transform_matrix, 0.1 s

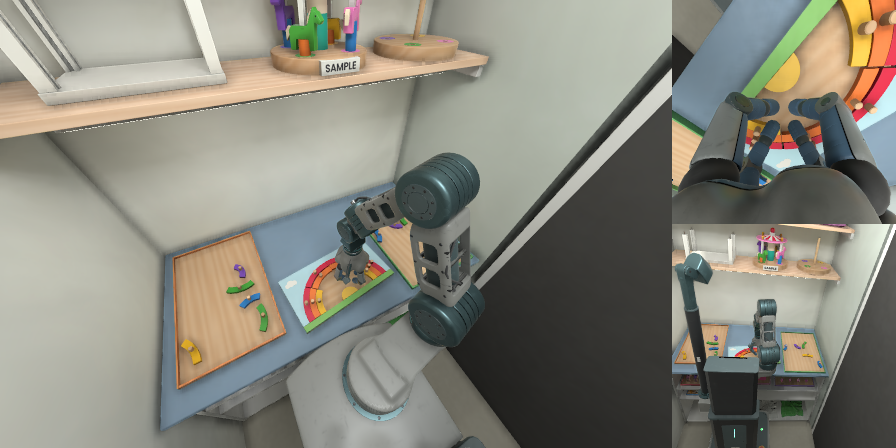R 365 -108 71, 1 -3 -100, 99 10 0, 24, tips 0 -22 157, 22 0 157, 0 22 158, -22 0 157. Base. Camera 12 128 784, 61 -30 -73, -44 -90 0
matrix: -0.104 0.995 0.006 0.365 0.994 0.104 -0.035 -0.108 -0.035 0.002 -0.999 0.071; gripper: 0.024; thumb: 0.000 -0.022 0.157; index: 0.022 0.000 0.157; middle: 0.000 0.022 0.158; ring: -0.022 0.000 0.157
base: 0.000 0.000 0.000

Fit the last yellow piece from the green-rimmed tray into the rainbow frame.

matrix: 0.018 1.000 0.013 0.374 0.999 -0.018 -0.032 -0.162 -0.032 0.014 -0.999 0.070; index: 0.021 0.000 0.157; middle: 0.000 0.022 0.157
